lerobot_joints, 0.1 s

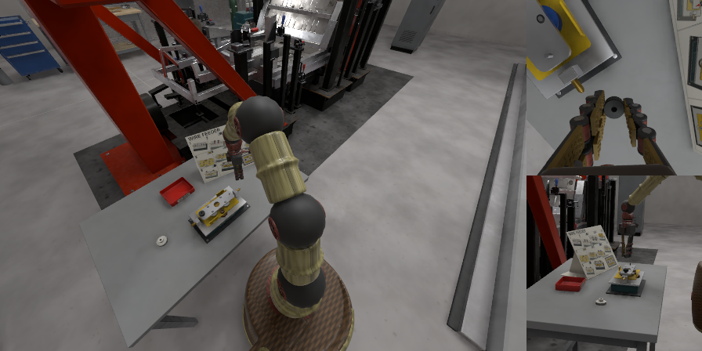R joints 18 22 28 85 0 45 -82, 607 -188 144, 0 0 -100, 90 -44 0, 25. Torso joints 255. Base. Camera 36 138 922, 47 -42 -77, -66 -75 0
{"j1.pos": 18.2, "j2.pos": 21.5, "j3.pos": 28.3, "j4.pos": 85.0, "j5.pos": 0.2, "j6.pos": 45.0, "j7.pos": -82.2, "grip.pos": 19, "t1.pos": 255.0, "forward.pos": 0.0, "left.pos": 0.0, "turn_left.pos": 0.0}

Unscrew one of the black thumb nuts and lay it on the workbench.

{"j1.pos": 19.0, "j2.pos": 25.1, "j3.pos": 29.6, "j4.pos": 83.2, "j5.pos": -0.1, "j6.pos": 41.6, "j7.pos": -54.8, "grip.pos": 14, "t1.pos": 255.0, "forward.pos": -0.1, "left.pos": 0.0, "turn_left.pos": 0.0}
